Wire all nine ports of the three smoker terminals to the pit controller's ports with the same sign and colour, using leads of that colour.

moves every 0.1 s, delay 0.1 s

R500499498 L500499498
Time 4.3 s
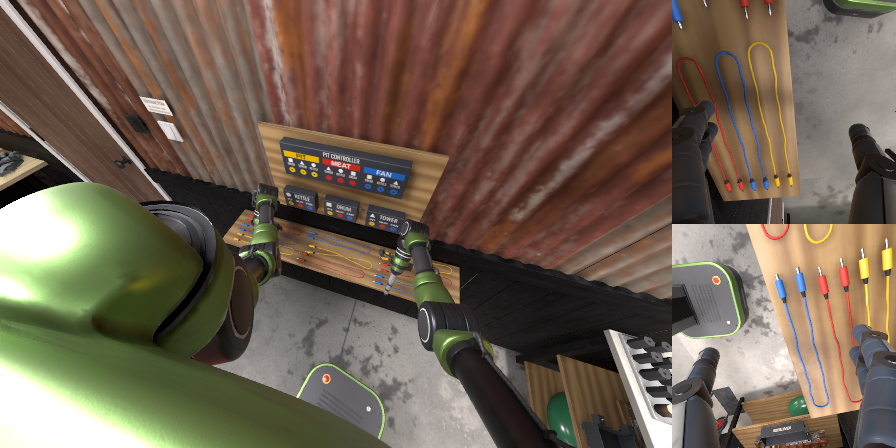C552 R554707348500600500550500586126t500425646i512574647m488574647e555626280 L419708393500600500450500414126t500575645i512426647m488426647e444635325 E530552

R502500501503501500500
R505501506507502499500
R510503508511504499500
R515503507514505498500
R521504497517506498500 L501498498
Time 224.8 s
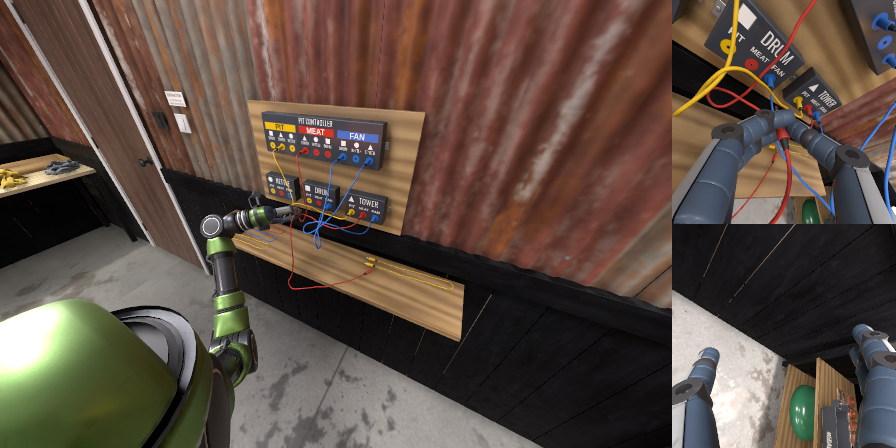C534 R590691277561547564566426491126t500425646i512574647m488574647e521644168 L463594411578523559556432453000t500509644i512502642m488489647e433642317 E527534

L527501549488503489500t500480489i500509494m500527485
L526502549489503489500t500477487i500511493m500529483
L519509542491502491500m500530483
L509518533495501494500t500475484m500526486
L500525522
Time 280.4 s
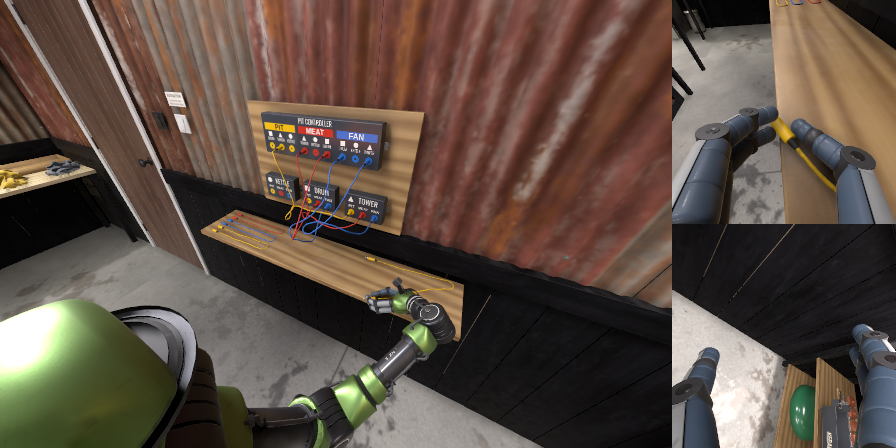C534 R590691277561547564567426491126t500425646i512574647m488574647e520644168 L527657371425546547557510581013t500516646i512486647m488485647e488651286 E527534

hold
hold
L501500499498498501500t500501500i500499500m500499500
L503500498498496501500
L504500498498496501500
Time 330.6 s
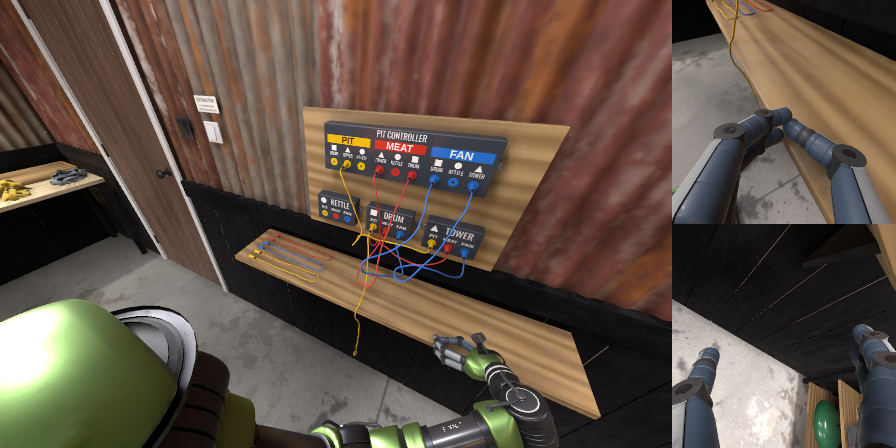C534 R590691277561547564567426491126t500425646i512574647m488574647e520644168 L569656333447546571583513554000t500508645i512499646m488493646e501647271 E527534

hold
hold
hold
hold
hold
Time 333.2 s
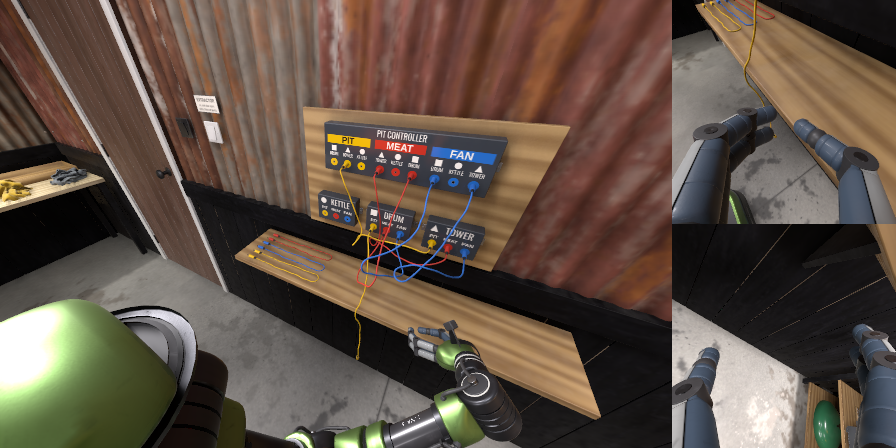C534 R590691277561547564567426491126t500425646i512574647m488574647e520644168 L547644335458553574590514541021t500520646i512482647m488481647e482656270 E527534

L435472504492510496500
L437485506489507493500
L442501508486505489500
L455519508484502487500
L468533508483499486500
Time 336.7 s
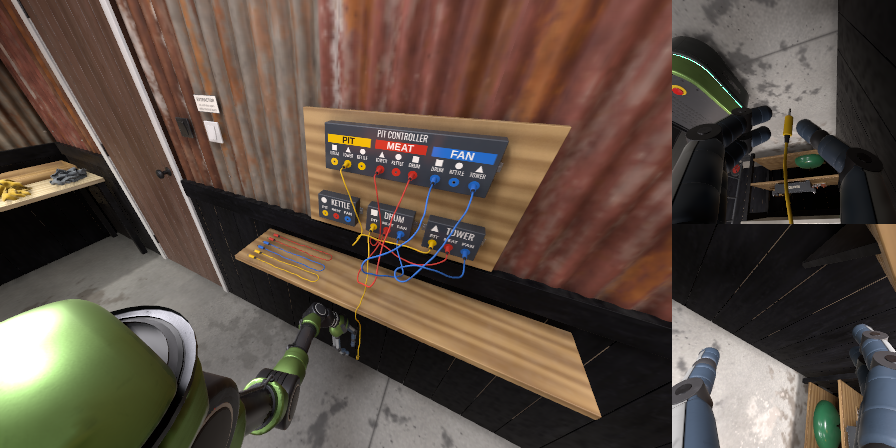C534 R590691277561547564567426491126t500425646i512574647m488574647e521644168 L509737370536588469576492564024t500521645i512480647m488480646e460653299 E527534

L506503494506500500500t500492497i500506498m500506498
L509505491508500500500t500498500i500503500m500503500
L509505490508500500500t500491497i500507498m500506498
L510505491509500500500t500502501i500499501m500498501
L510505491509500500500m500499501
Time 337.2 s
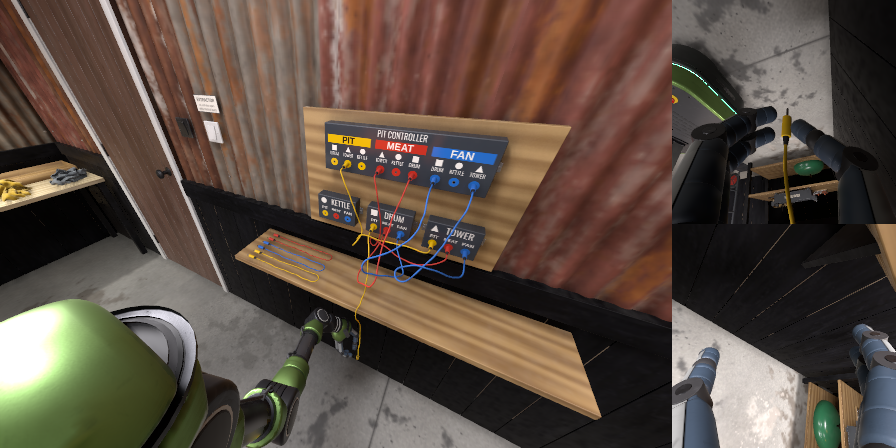C534 R590691277561547564566426491126t500425646i512574647m488574647e521644168 L512739368535591478577486563011t500513644i512486645m488485645e460656292 E527534

L510505491509500501500
L510505491509500501500t500502501
L509505491509500500500
L508505492508500500500
L505503494
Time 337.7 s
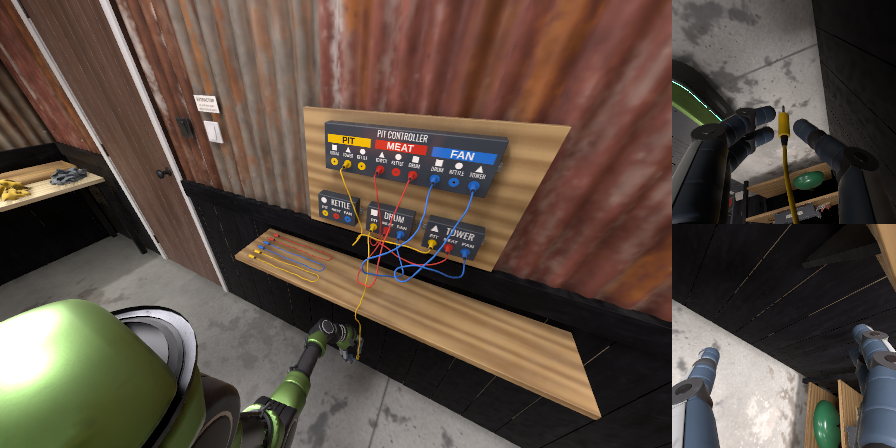C534 R590691277561547564567426491126t500425646i512574647m488574647e521645168 L516741365535593489577479560018t500518645i512483647m488483647e459658286 E527534

hold
L501500499501500500500
hold
hold
Lt500496500i500504500m500504500
Lt500495500i500505500m500505500
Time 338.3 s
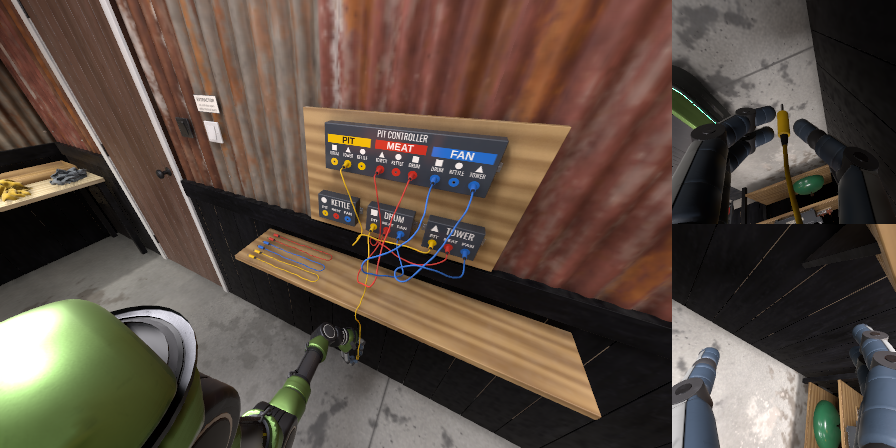C534 R590691277561547564567426491126t500425646i512574647m488574647e521644168 L517742364534594492577477560016t500517645i512484647m488484647e459659283 E527534

Lt500495500i500505500m500505500
Lt500495500i500505500m500505500
Lt500495500i500505500m500505500
Lt500500499i500505500m500501500
Lt500501500i500505500
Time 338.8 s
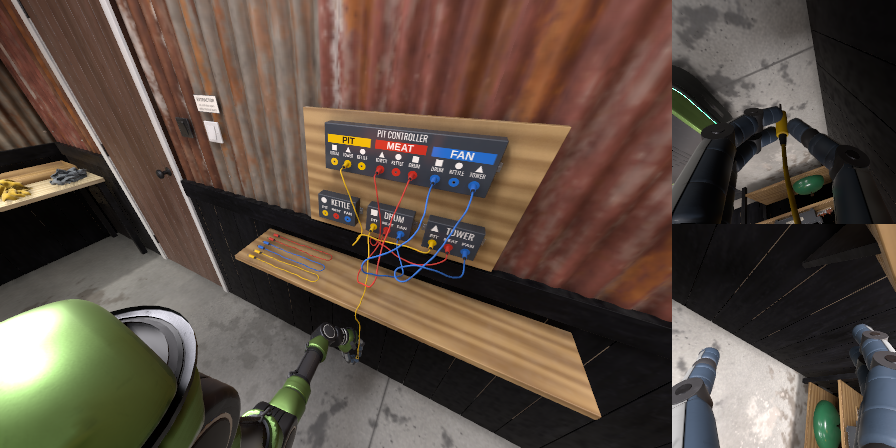C534 R590691277561547564567426491126t500425646i512574647m488574647e521644168 L517742364534594492577477560005t500512646i512491647m488488648e459659283 E527534

Lt500494497i500504498m500506497
Lt500481492i500511494m500515494
Lt500472484i500518489m500523489
Lt500472483i500517490m500527486
Lt500476485i500514492m500529485
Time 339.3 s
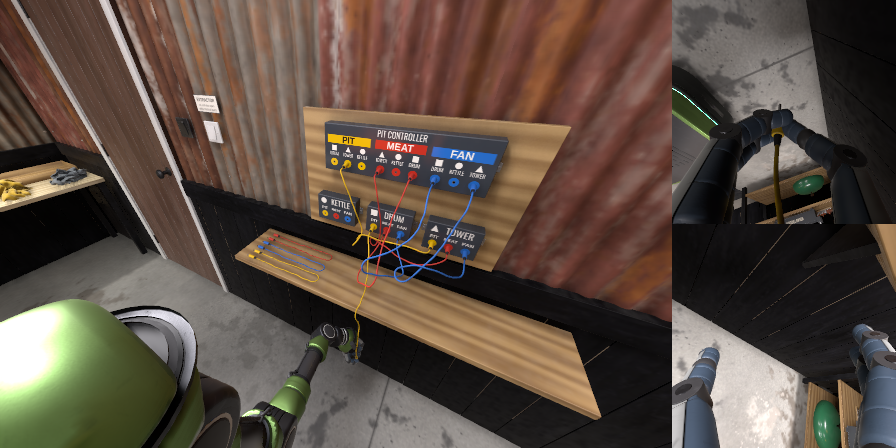C534 R590691277561547564567426491126t500425646i512574647m488574647e521644168 L517742364534594492577477560000t500505643i512501642m488488647e459659283 E527534

Lt500478487m500529484
hold
hold
L495490490
L489480481
L482465471502501500500
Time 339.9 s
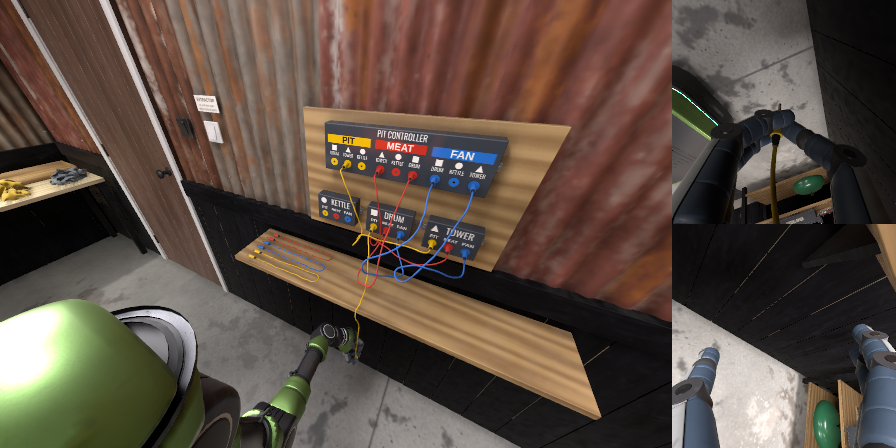C534 R590691277561547564567426491126t500425646i512574647m488574647e521644167 L516741362534594492577477560000t500505642i512501642m488488647e457660279 E527534

L478453468504502500500
L477443474507505500500
L477437484511507500500t500479488m500530483
L478434495514508500500
L479433502516509500500
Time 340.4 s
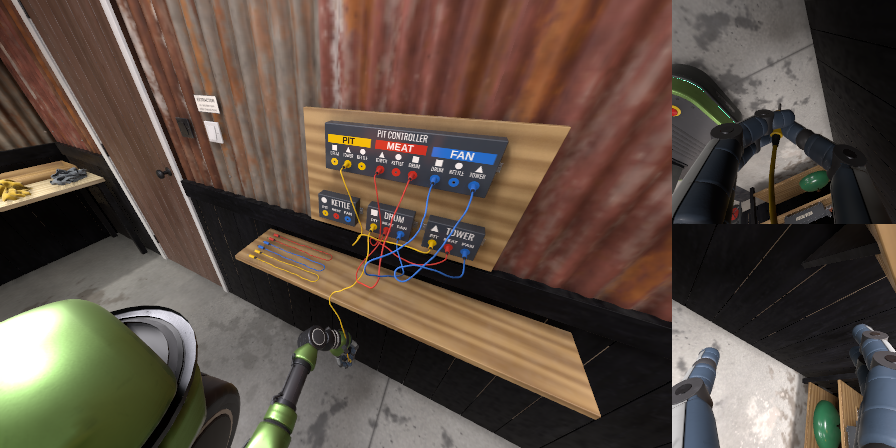C534 R590691277561547564566426491126t500425646i512574647m488574647e521645168 L508722353534594498579472554000t500505643i512501642m488488647e452661263 E527534

L480432506516510500500
L480432508517511501500
L480432508517511501500
L480433508517510501500
L480433508517510500500
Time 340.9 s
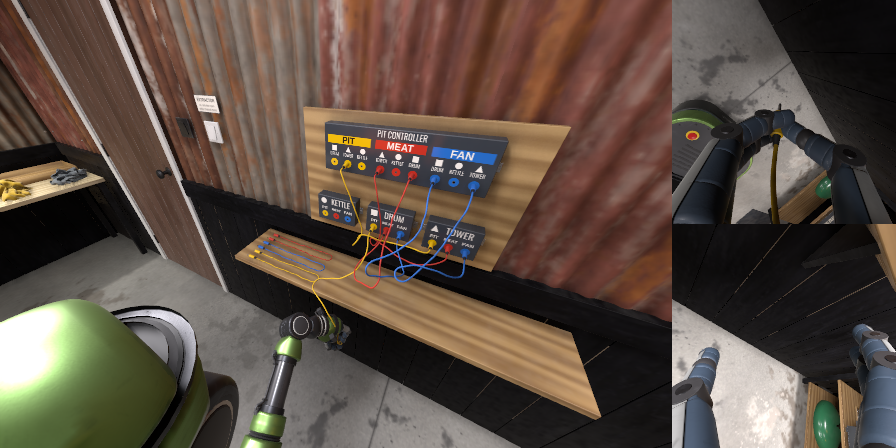C534 R590691277561547564566426491126t500425646i512574647m488574647e521644168 L499690356535592518587461532000t500505643i512501642m488488647e451661257 E527534

L480433508517510500500
L480433508517510500500
L481433508516510501500t500480489m500531482
L483433510516510501500
L485433513515509500500
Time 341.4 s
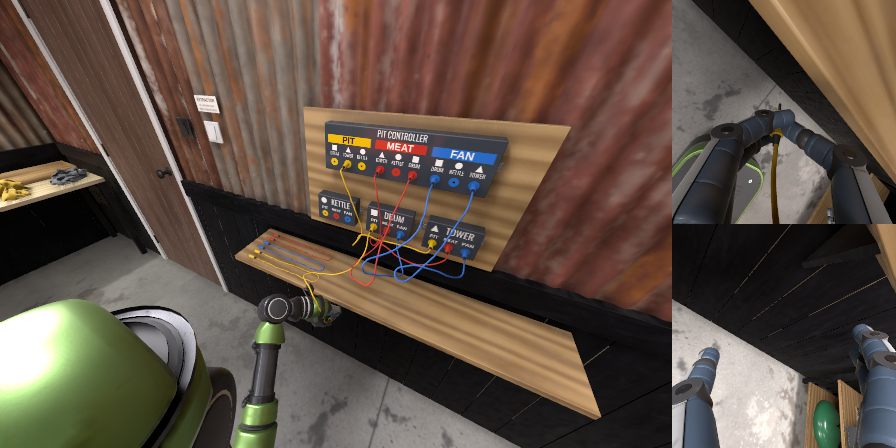C534 R590691277561547564566426491126t500425646i512574647m488574647e521644168 L490661360538585535590456508000t500506643i512502642m488488647e452661264 E527534

L488434517514508500500
L491434520513508500500
L494434521513508501500
L495434522513508500500
L494433522512507500500
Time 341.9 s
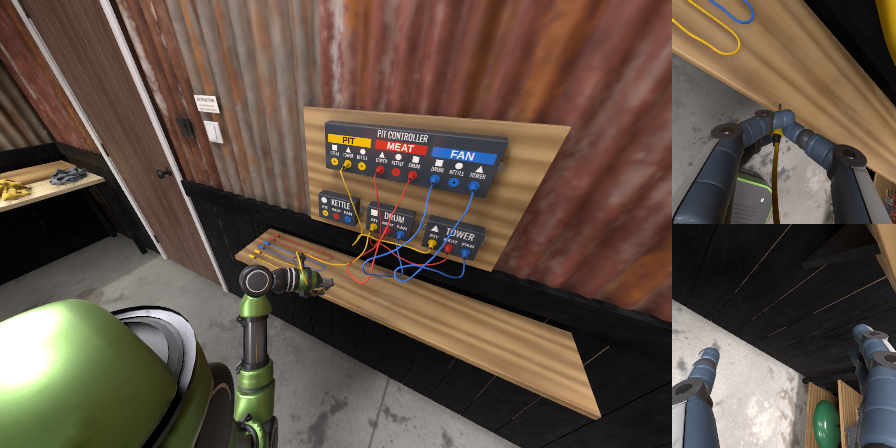C534 R590691277561547564566426491126t500425646i512574647m488574647e521644168 L486632368543577547590457488000t500506643i512502642m488488647e450658287 E527534

L494433522512507500500
L494433522512507500500
L495434522513507500500
L495433522513507500500
L495433522513507500500
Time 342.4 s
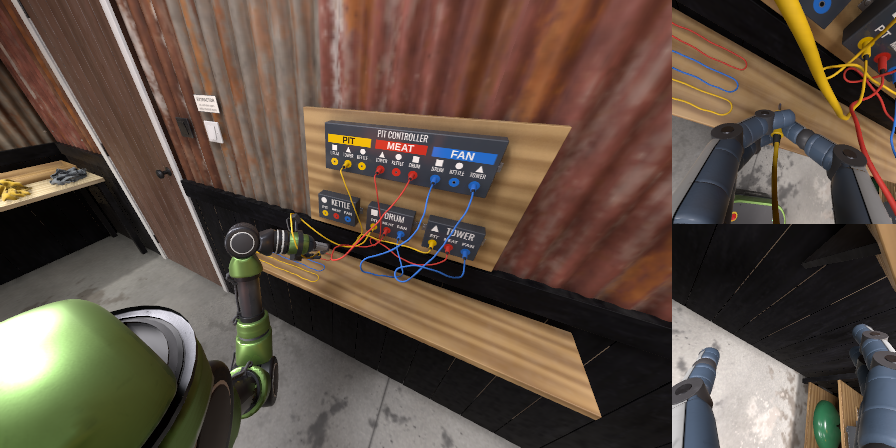C534 R590691277561547564566426491126t500425646i512574647m488574647e521644168 L484604378549568555587461471000t500506643i512502642m488488647e446646313 E527534

L494433522513507500500
L494434522513507500500t500480490m500532481
L495434523513507500500
L498436525512507500500t500476484m500526486
L503441530512507500500
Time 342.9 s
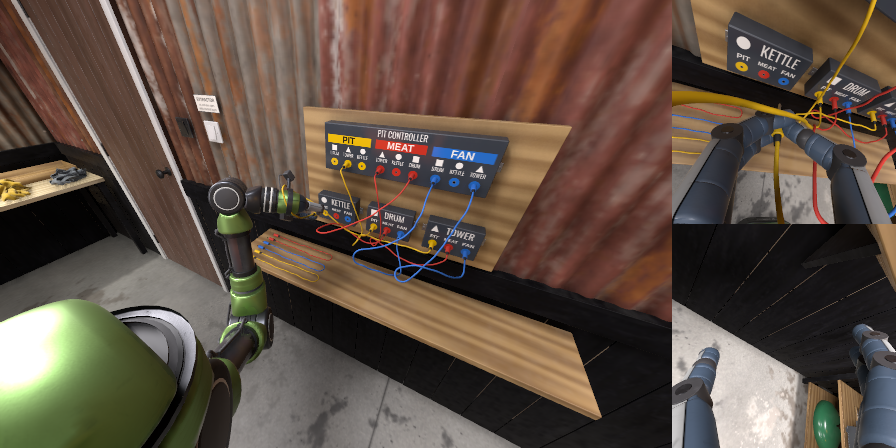C534 R590691277561547564566426491126t500425646i512574647m488574647e521644167 L481575389555557561583469455000t500506643i512502642m488489647e441627334 E527534

L508448536511506500500
L514458541510505500500
L517467542509504500500
L517478537507503500500t500481488m500518490
L515485529505502500500
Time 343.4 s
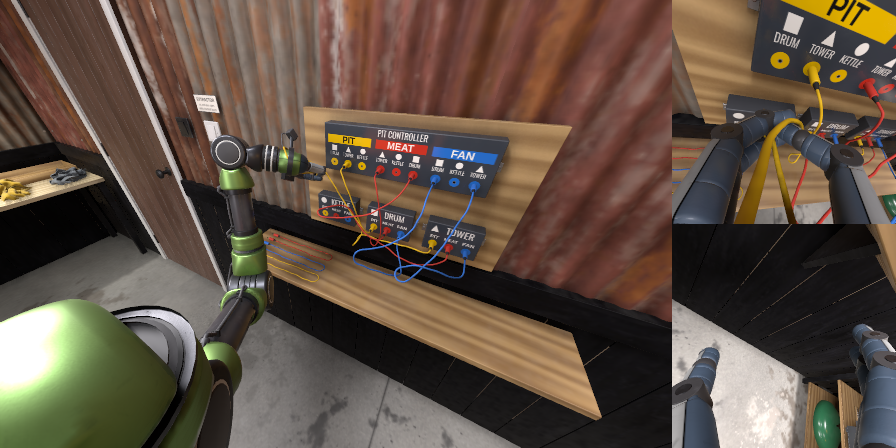C534 R590691276561547564566426491126t500425646i512574647m488574647e521644167 L486556406560548564579476444000t500500640i512502642m488498643e443611346 E527534

L509492517m500516491
L504495507
hold
hold
hold
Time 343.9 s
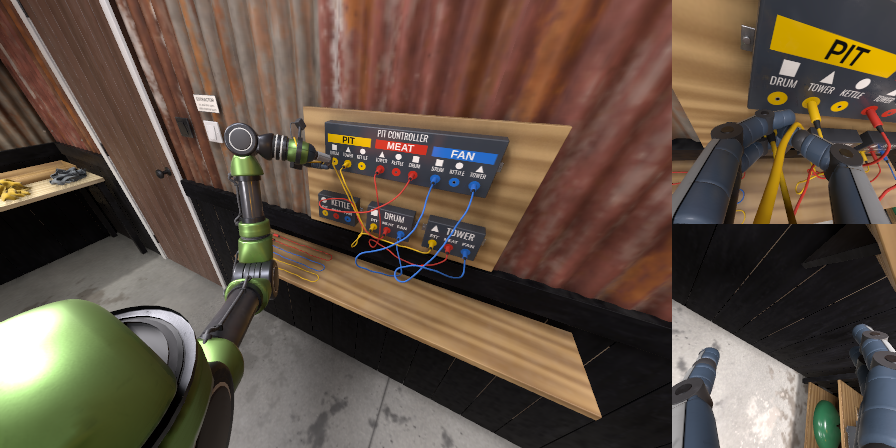C534 R590691276561547564566426491126t500425646i512574647m488574647e521644167 L489553412561546564578478442000t500500640i512502642m488498643e445608347 E527534

hold
hold
L501498498
L501498497
hold
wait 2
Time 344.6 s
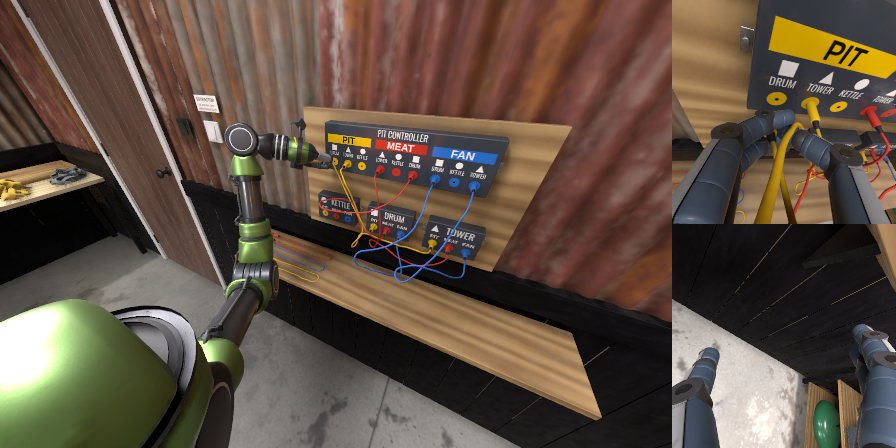C534 R590691276561547564566426491126t500425646i512574647m488574647e521644167 L489553412561546565578478442000t500500640i512502642m488497643e445608347 E527534

B499500500
B490500500
B476499500
B465498499
Lt500483489 B464498499
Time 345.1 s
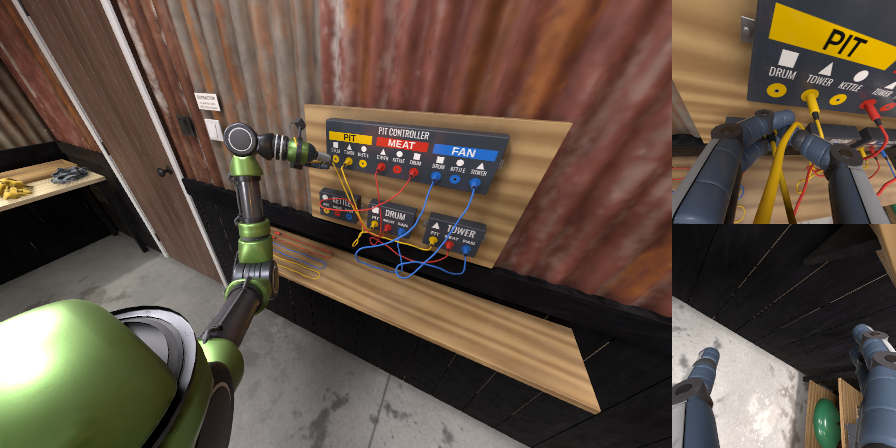C535 R590691275561547564566426491126t500425646i512574647m488574647e520644165 L489554411561546564578478442000t500500640i512502642m488497643e444608345 E527534

B475499500
hold
hold
hold
hold
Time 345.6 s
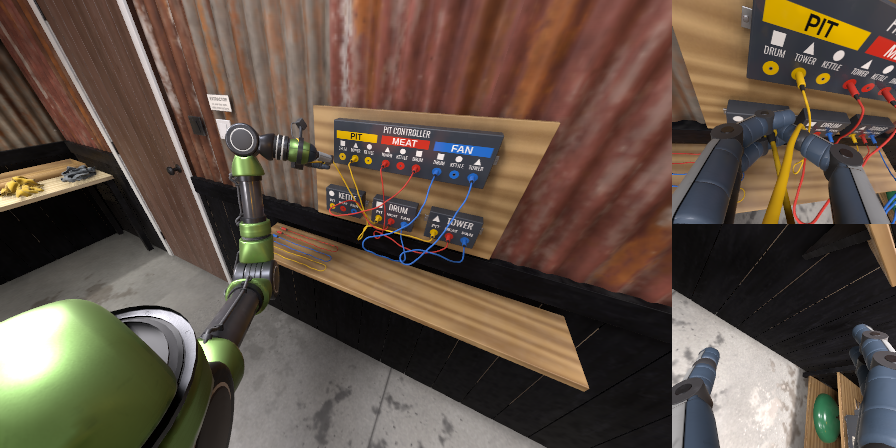C535 R590691276561547564567426491126t500425646i512574647m488574647e520644167 L489554412561547564578478442000t500500640i512502642m488498643e445608346 E527534

hold
hold
hold
hold
hold
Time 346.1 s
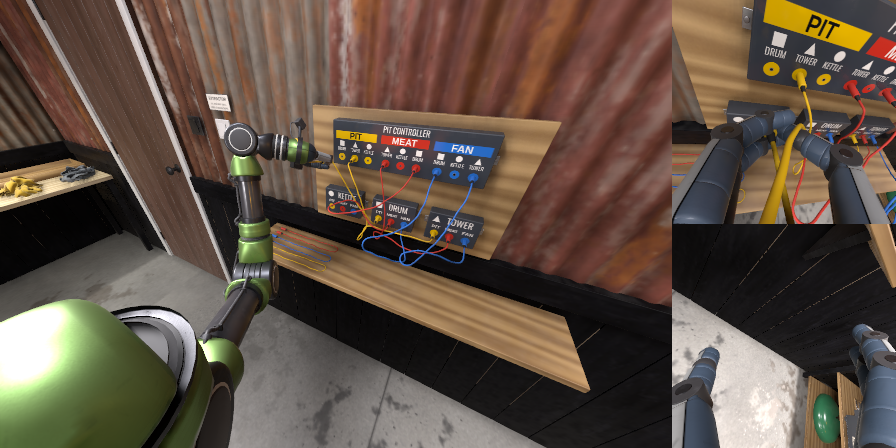C534 R590691277561547564566426491126t500425646i512574647m488574647e521644168 L489553412561546565578478442000t500500640i512502642m488498643e445608348 E527534

hold
hold
hold
hold
hold
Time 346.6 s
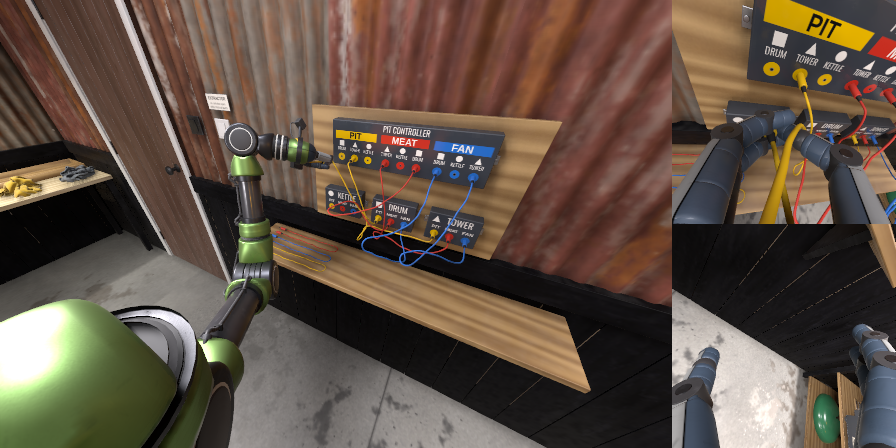C534 R590691276561547564566426491126t500425646i512574647m488574647e521644167 L489553412561546565578478442000t500500640i512502642m488498643e445608347 E527534

hold
L496511496500496502500
L490524494501492504500
L483541491502486507500
L478551489502482508500
L476558488502480509500t500487493i500508496m500513494
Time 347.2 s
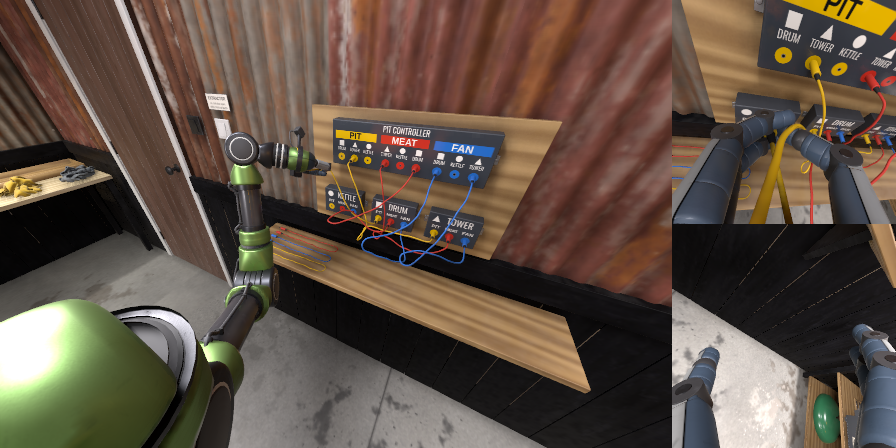C534 R590691276561547564566426491126t500425646i512574647m488574647e521644167 L485562410551548571585483451000t500500640i512502642m488498643e445619341 E527534

L475561487502480510500t500489494i500507497m500511495
L475562487503480511500t500486492i500509495m500514493
L475562488503479511500t500482489i500512493m500517491
L476562488504479511500t500481488i500513493m500518490
L477562487504481511500
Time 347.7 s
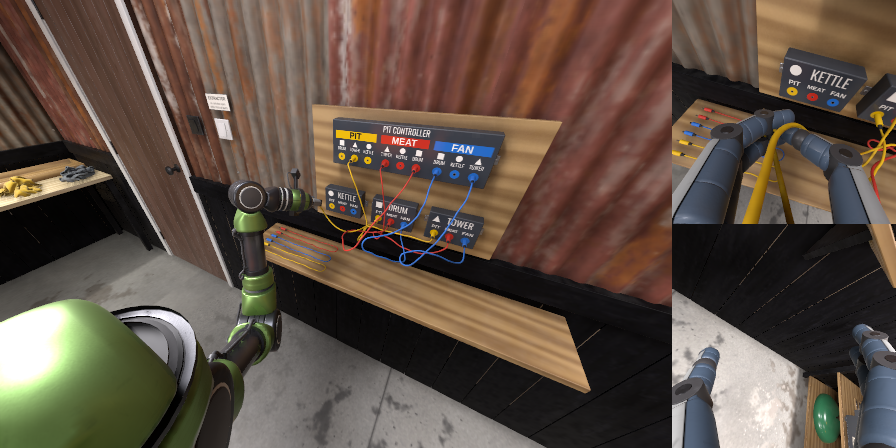C534 R590691276561547564566426491126t500425646i512574647m488574647e521644167 L474589406520550584598498478000t500500640i512501642m488498644e449640322 E527534

L482563484505486513500i500514493
L488564481505491514500t500486492i500510495m500513493
L497564476506499516500t500489494i500507497m500511495
L504563473506505518500
L509561471506510519500i500508496m500512494
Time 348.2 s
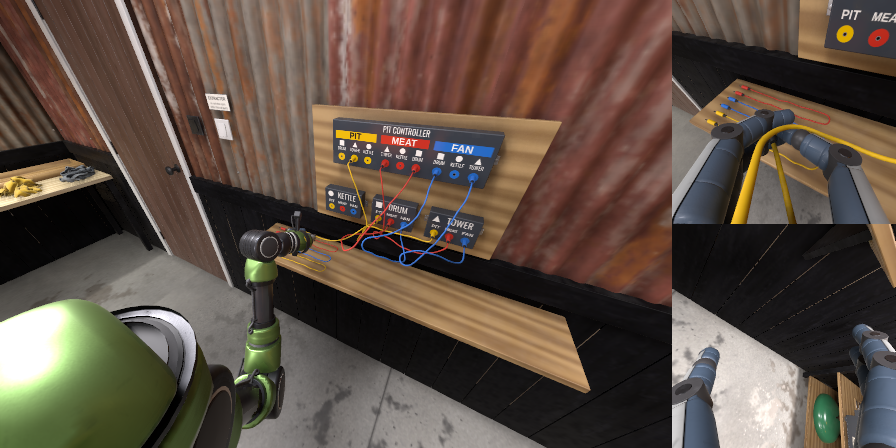C534 R590691277561547564566426491126t500425646i512574647m488574647e521644168 L467617399498544590598519494000t500500641i512501643m488497645e452656292 E527534

L512559471505511519500t500488493
L513559471505512519500
L513559471506512519500
L513559470507513519500
L512559470507513519500
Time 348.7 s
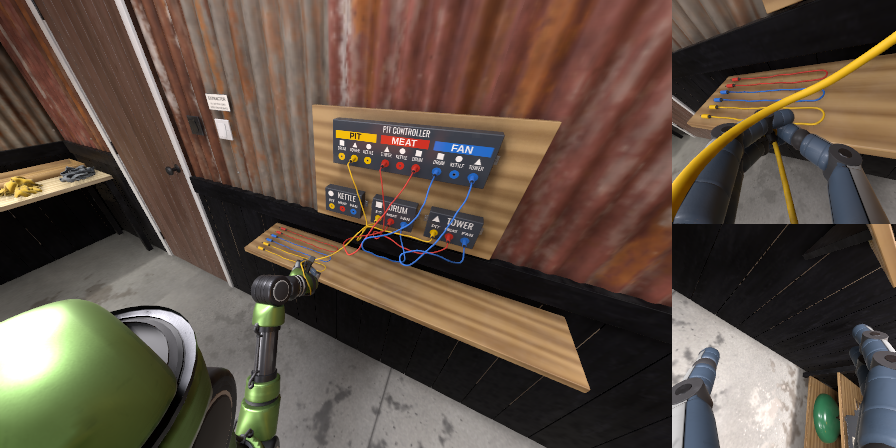C534 R590691277561547564566426491126t500425646i512574647m488574647e521645168 L472643387501536593586546481000t500500641i512501643m488497645e452661263 E527534

L513559471507513519500
L514559471506512518500
L519556468502509516500
L525550465496505513500
L531535466489499508500
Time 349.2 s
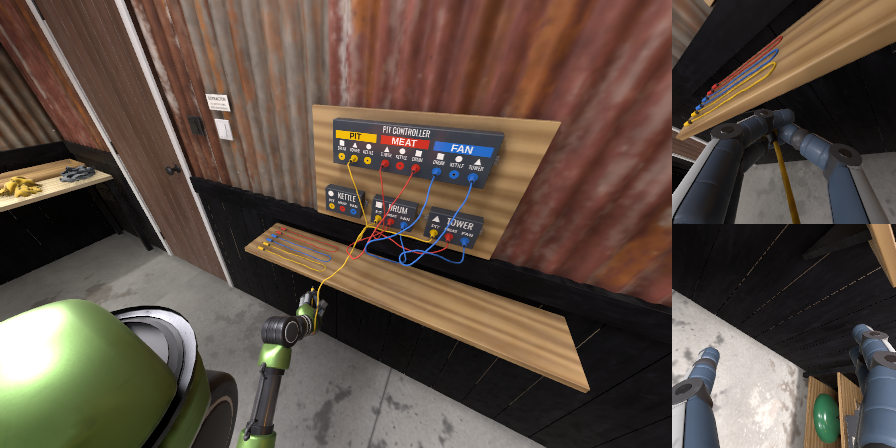C534 R590691277561547564566426491126t500425646i512574647m488574647e521645168 L479668375509530595567569472000t500500641i512501643m488497645e448659243 E527534

L534521470484493503500
L535510473482490499500t500486492i500510495m500513493
L534505475481488497500t500484490i500512494m500515492
L534503476480488497500t500481488i500514492m500517490
L533503477480488497500t500481487i500515492m500518489
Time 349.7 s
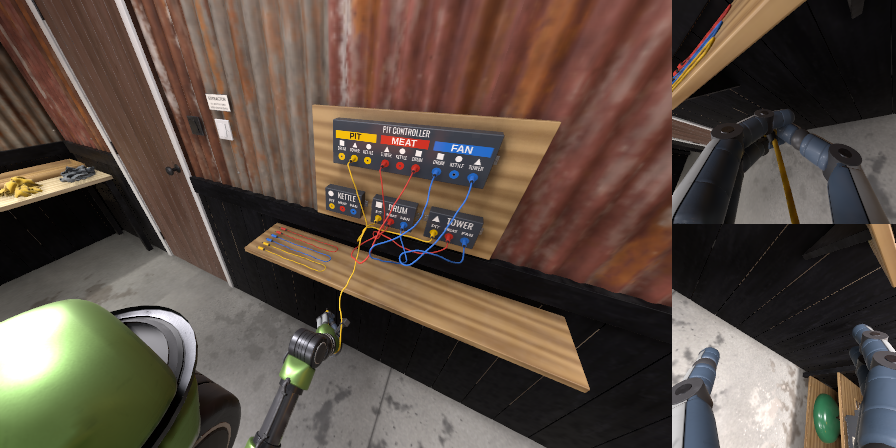C534 R590691277561547564566426491126t500425646i512574647m488574647e521644168 L493676362498551586569563464000t500500641i512501643m488498645e444660248 E527534

L533503477480488498500
L533504477480488498500t500481487
L534503477480488498500
L533504477480488498500
L532504478480487498500
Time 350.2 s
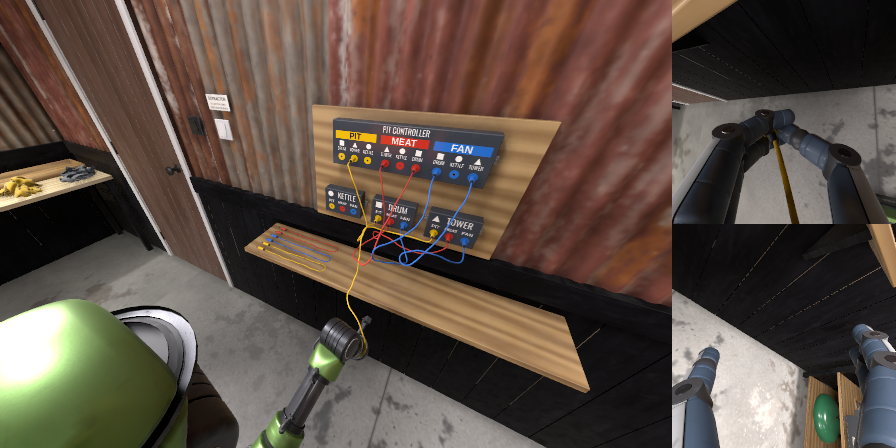C534 R590691277561547564566426491126t500425646i512574647m488574647e521644168 L507679352486574566577550461000t500500641i512501643m488498644e451661262 E527534

L530505480480487498500
L524506484482487497500
L517508489483487495500t500485491i500511494m500514492
L508511496486486493500t500488493i500508496m500511494
L501512502488486493500
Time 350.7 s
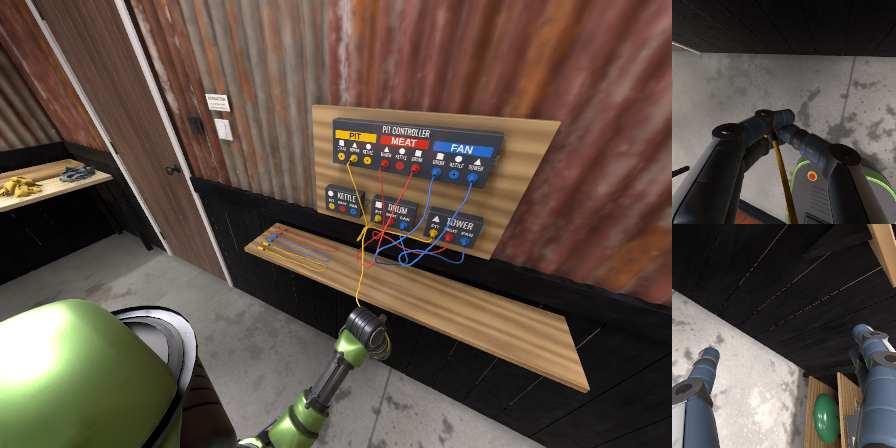C534 R590691277561547564567426491126t500425646i512574647m488574647e520644168 L518682344479589540586536465000t500500641i512501643m488498644e460660271 E527534

L498509503492490494500t500488493
L498504502
hold
hold
hold
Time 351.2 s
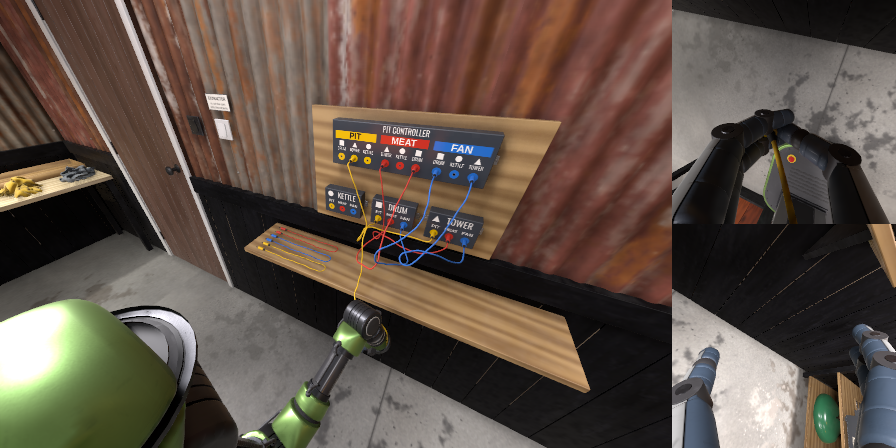C534 R590691277561547564567426491126t500425646i512574647m488574647e521644168 L518685344481594529592527472000t500500641i512501643m488498644e460660273 E527534

hold
L499500500
hold
L499500501
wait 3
L496505503498494498500
L491510507495489495500
L488514510493486492500
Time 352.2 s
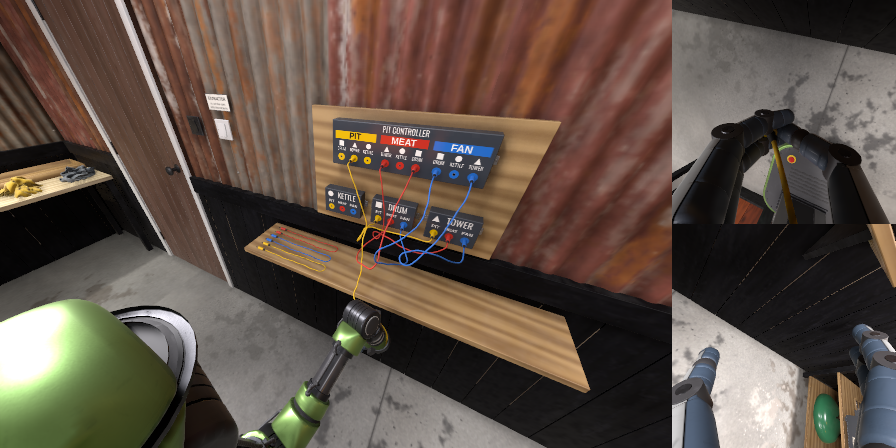C534 R590691277561547564567426491126t500425646i512574647m488574647e521644168 L518685345481594528592527473000t500500641i512501643m488498644e460660273 E527534

L487515512492485491500
L487516512492485491500
L487516512492484492500
L488515512493484492500
L488515511493484492500
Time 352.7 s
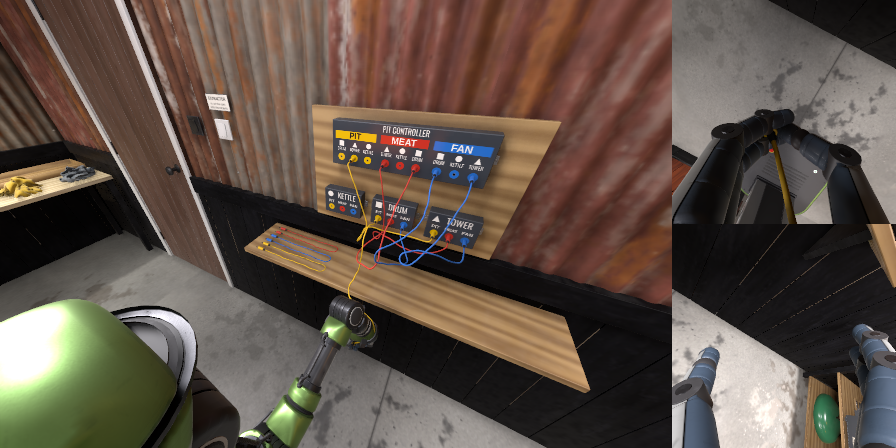C534 R590691277561547564567426491126t500425646i512574647m488574647e521644168 L513692350488598513599513492000t500500641i512501643m488498644e459660273 E527534

L488515511493485492500
L487516511492485492500
L487516512492485492500
L487516512492484492500
L487515512492484492500
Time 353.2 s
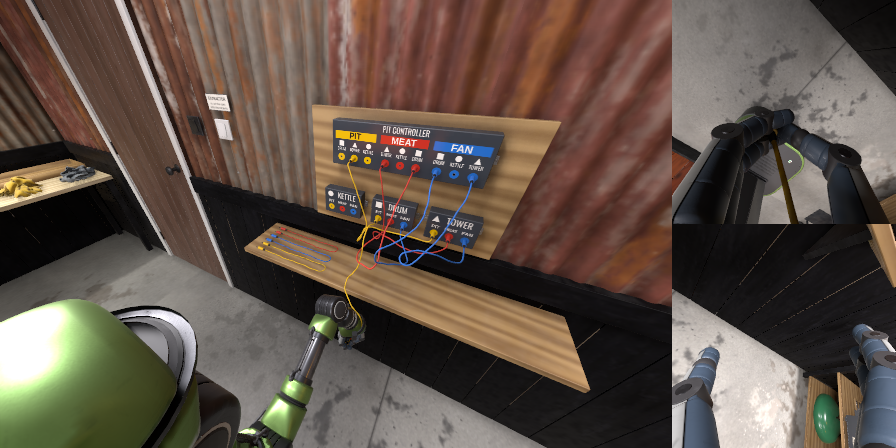C534 R590691277561547564567426491126t500425646i512574647m488574647e521644168 L507700355499600499599501517000t500500641i512501643m488498644e457660275 E527534

L487516511492484492500
L487516511492485492500
L487516511492485492500
L487515512492484493500
L487515511492484493500
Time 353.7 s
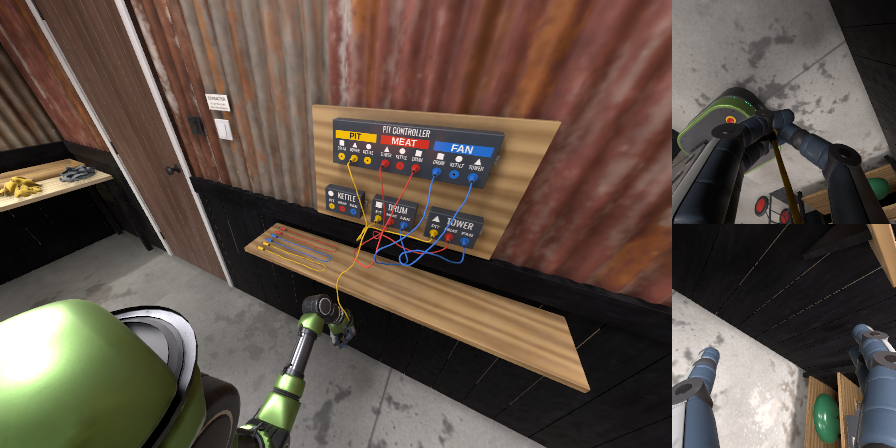C534 R590691277561547564567426491126t500425646i512574647m488574647e521644168 L502707360513598487592493539000t500500641i512501643m488498644e456660277 E527534

L487516511492484493500
L487516511492485493500
L487516511492485493500
L487516511491485493500
L487516511491485493500
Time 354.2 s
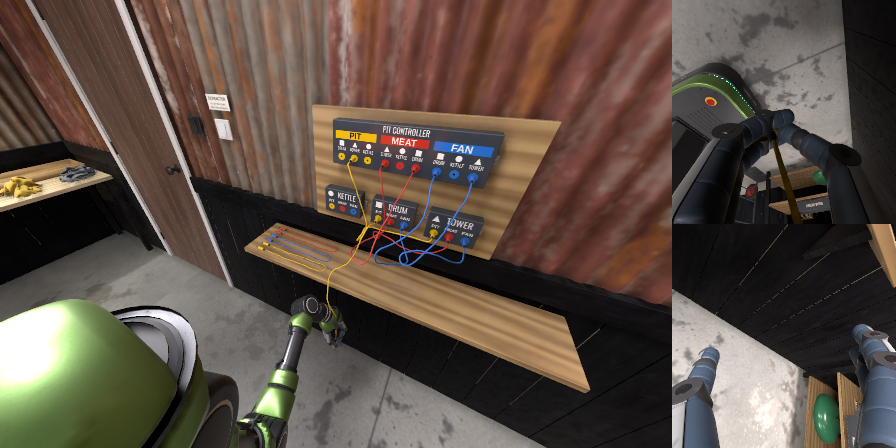C534 R590691277561547564567426491126t500425646i512574647m488574647e521644168 L497714365527594480579490561000t500500641i512501643m488498644e455659281 E527534

L488515510492485493500
L490513508493487494500
L492510507495490495500
L495505504497494497500
L497502502499497499500
